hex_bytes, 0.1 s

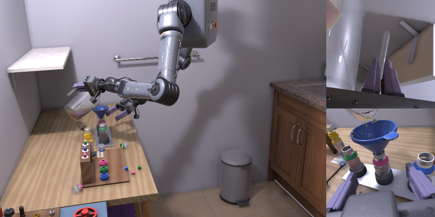R -302 610 1755, -73 31 -61, -64 0 77, 94. L -444 404 1608, -93 12 36, -26 -89 -38, 9. Base. Camera 717, -1 31 95, 100 3 0

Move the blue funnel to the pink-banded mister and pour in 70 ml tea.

8008008008008008000008237F980B8097FE7CBFFF800800800
